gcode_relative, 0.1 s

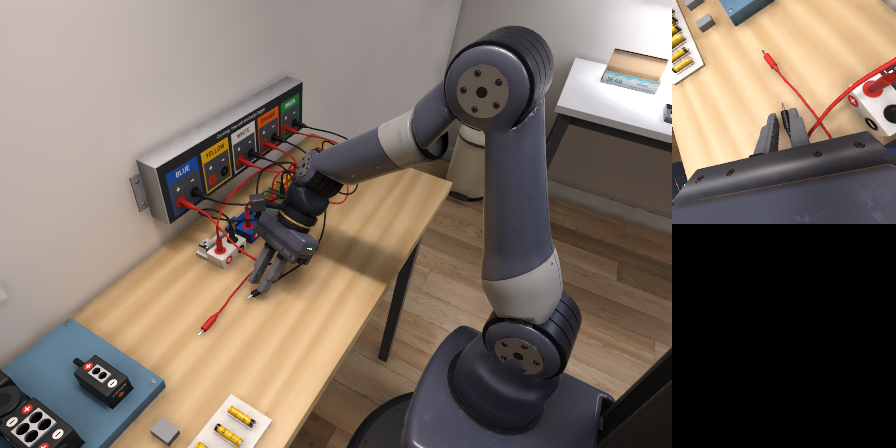R 493 94 30, 16 59 -79, 96 -26 0, 17. Base. Camera 146 486 625, 35 -67 -66, -86 -51 7

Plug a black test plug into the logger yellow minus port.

G91 G1 X-0.1 Y0.4 Z-3.8
